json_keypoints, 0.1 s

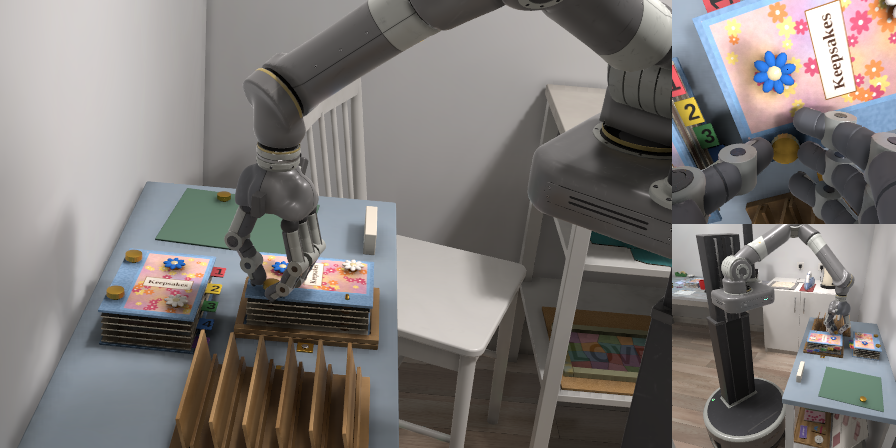R 424 381 95, 0 0 -100, -97 -26 0, 20, tips 0 -21 176, 30 16 177, 0 22 179, -30 16 177. Base. Camera -428 1441 866, 51 -73 -45, -79 -60 7
{"arm": {"points": [424.1, 381.3, 215.1, 443.1, 386.6, 95.1, 404.9, 376.4, 95.1], "thumb": [0.0, -21.1, 175.7], "index": [30.3, 16.0, 176.9], "middle": [0.0, 21.8, 178.6], "ring": [-30.3, 16.0, 176.9]}, "base": [0.0, 0.0, 0.000]}

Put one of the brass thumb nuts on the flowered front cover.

{"arm": {"points": [423.4, 380.8, 214.2, 443.2, 386.3, 94.2, 403.6, 375.8, 94.2], "thumb": [0.0, -22.7, 175.7], "index": [30.3, 16.7, 177.0], "middle": [0.0, 23.2, 178.6], "ring": [-30.3, 16.9, 176.9]}, "base": [0.1, 0.0, 0.000]}
